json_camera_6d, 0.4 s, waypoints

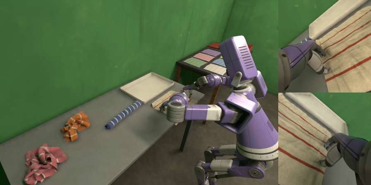R 424 35 1502, -5 83 56, -75 -40 52, 46, tips 15 15 124, 21 77 125, 4 76 125, -13 76 122. L 221 154 1308, -5 83 56, 75 40 -53, 47, tips 14 -15 124, 21 -77 126, 4 -76 125, -13 -76 122. Base. Camera 1702, 5 -83 -56
{"right": {"position": [0.424, 0.035, 1.502], "rotation": [-0.654, 0.395, -0.645, -0.755, -0.395, 0.524], "gripper": 0.046, "thumb": [0.015, 0.015, 0.124], "index": [0.021, 0.077, 0.125], "middle": [0.004, 0.076, 0.125], "ring": [-0.013, 0.076, 0.122]}, "left": {"position": [0.221, 0.154, 1.308], "rotation": [0.659, -0.397, 0.639, 0.751, 0.401, -0.525], "gripper": 0.047, "thumb": [0.014, -0.015, 0.124], "index": [0.021, -0.077, 0.126], "middle": [0.004, -0.076, 0.125], "ring": [-0.013, -0.076, 0.122]}, "base": [0.000, 0.000, 0.000]}

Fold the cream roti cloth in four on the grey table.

{"right": {"position": [0.424, 0.038, 1.504], "rotation": [-0.654, 0.396, -0.644, -0.755, -0.390, 0.527], "gripper": 0.016, "thumb": [0.016, 0.037, 0.121], "index": [0.021, 0.065, 0.124], "middle": [0.004, 0.070, 0.124], "ring": [-0.013, 0.069, 0.122]}, "left": {"position": [0.221, 0.158, 1.310], "rotation": [0.659, -0.396, 0.640, 0.751, 0.398, -0.527], "gripper": 0.015, "thumb": [0.016, -0.038, 0.120], "index": [0.021, -0.064, 0.124], "middle": [0.004, -0.070, 0.124], "ring": [-0.013, -0.069, 0.122]}, "base": [0.000, 0.000, 0.000]}
